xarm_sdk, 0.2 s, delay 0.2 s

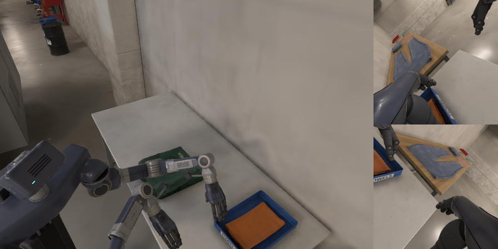R 441 188 212, 7 -2 -100, 94 -33 7, 96, tips 15 -12 123, 21 106 124, 3 106 125, -13 107 122, -28 104 102. L 571 380 211, 5 -5 -100, -65 75 -7, 96, tips 15 13 123, 21 -102 126, 4 -106 125, -13 -107 122, -28 -104 102. Base. Camera 743 -329 1231, -31 75 -59, 92 38 -1
right.set_servo_cartesian([441.2, 187.6, 212.1, 176.0, 0.1, 70.8])
right.set_gripper_position(850)
right.move_thumb(14.7, -11.7, 123.1)
right.move_index(21.2, 105.7, 124.2)
right.move_middle(3.5, 105.8, 125.4)
right.move_ring(-12.8, 106.7, 121.9)
right.move_little(-28.0, 104.2, 102.3)
left.set_servo_cartesian([570.8, 380.4, 210.8, -176.0, 0.1, -139.0])
left.set_gripper_position(850)
left.move_thumb(14.7, 12.5, 122.8)
left.move_index(21.2, -101.6, 125.6)
left.move_middle(3.9, -106.4, 125.4)
left.move_ring(-12.7, -106.5, 121.8)
left.move_little(-27.9, -104.4, 102.2)
base.move(0.0, 0.0, 0.0)

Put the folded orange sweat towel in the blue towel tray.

right.set_servo_cartesian([439.7, 186.1, 213.1, 175.9, 0.0, 70.8])
right.set_gripper_position(846)
right.move_thumb(14.7, -12.0, 123.6)
right.move_index(21.2, 105.9, 124.4)
right.move_middle(3.5, 106.0, 125.4)
right.move_ring(-12.7, 106.6, 121.9)
right.move_little(-28.1, 104.0, 102.0)
left.set_servo_cartesian([569.5, 378.9, 212.2, -176.0, 0.1, -139.0])
left.move_thumb(14.8, 12.7, 123.1)
left.move_index(21.4, -105.5, 124.0)
left.move_middle(4.0, -106.1, 125.6)
left.move_ring(-12.6, -106.5, 121.8)
left.move_little(-27.8, -104.6, 102.2)
base.move(-0.5, -0.6, 0.0)
